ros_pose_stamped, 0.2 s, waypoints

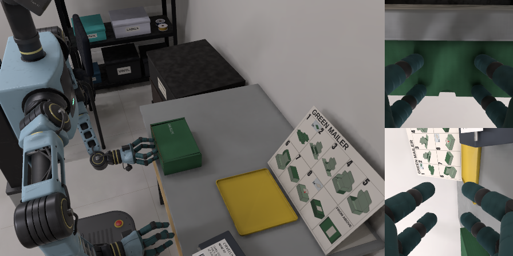R 318 -417 908, 98 18 -12, -14 7 -99, 26, tips 18 -21 131, 19 20 131, -19 20 131, -19 -21 131. L 360 38 820, 100 0 1, 0 100 0, 49, tips 18 33 131, 19 -33 131, -19 -33 131, -19 33 131. Base. Camera 254 -968 1815, 20 72 -66, 96 -28 -2
right_pose: {position: {x: 0.3184, y: -0.4168, z: 0.9078}, orientation: {x: -0.554, y: 0.506, z: -0.400, w: 0.527}}
right_gripper: {position: 0.0255}
right_thumb: {thumb_x: 0.0185, thumb_y: -0.0212, thumb_z: 0.1312}
right_index: {index_x: 0.0186, index_y: 0.0205, index_z: 0.1308}
right_middle: {middle_x: -0.0186, middle_y: 0.0205, middle_z: 0.1310}
right_ring: {ring_x: -0.0186, ring_y: -0.0210, ring_z: 0.1309}
left_pose: {position: {x: 0.3602, y: 0.0382, z: 0.8203}, orientation: {x: 0.000, y: 0.705, z: 0.001, w: 0.709}}
left_gripper: {position: 0.0493}
left_thumb: {thumb_x: 0.0184, thumb_y: 0.0328, thumb_z: 0.1309}
left_index: {index_x: 0.0186, index_y: -0.0327, index_z: 0.1309}
left_middle: {middle_x: -0.0186, middle_y: -0.0326, middle_z: 0.1310}
left_ring: {ring_x: -0.0186, ring_y: 0.0331, ring_z: 0.1309}
base: {forward: 0.0000, left: 0.0000, turn_left: 0.000}

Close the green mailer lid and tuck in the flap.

right_pose: {position: {x: 0.3297, y: -0.4892, z: 0.9242}, orientation: {x: -0.594, y: 0.497, z: -0.402, w: 0.489}}
right_gripper: {position: 0.0256}
right_index: {index_x: 0.0186, index_y: 0.0207, index_z: 0.1305}
right_middle: {middle_x: -0.0186, middle_y: 0.0208, middle_z: 0.1306}
right_ring: {ring_x: -0.0186, ring_y: -0.0214, ring_z: 0.1310}
left_pose: {position: {x: 0.3507, y: 0.0412, z: 0.8210}, orientation: {x: 0.001, y: 0.706, z: 0.000, w: 0.708}}
left_gripper: {position: 0.0424}
left_thumb: {thumb_x: 0.0184, thumb_y: 0.0268, thumb_z: 0.1309}
left_index: {index_x: 0.0186, index_y: -0.0267, index_z: 0.1309}
left_middle: {middle_x: -0.0186, middle_y: -0.0266, middle_z: 0.1310}
left_ring: {ring_x: -0.0186, ring_y: 0.0271, ring_z: 0.1309}
